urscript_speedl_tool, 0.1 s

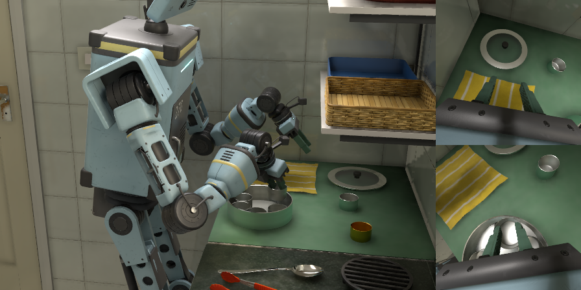R 186 728 1624, 37 84 40, 73 -1 -68, 29. L 305 684 1861, 64 76 -10, -16 1 -99, 50. Base. Camera 811, 0 34 94, 100 0 0

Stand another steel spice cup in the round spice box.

speedl(in_tool([-0.049, -0.002, 0.088, -0.05, 0.03, 0.02]), a=5) # right
rq_move(169) # right
speedl(in_tool([0.000, 0.000, 0.000, 0.00, 0.00, 0.00]), a=5) # left
rq_move(138) # left
set_base([0.000, 0.000, 0.00])
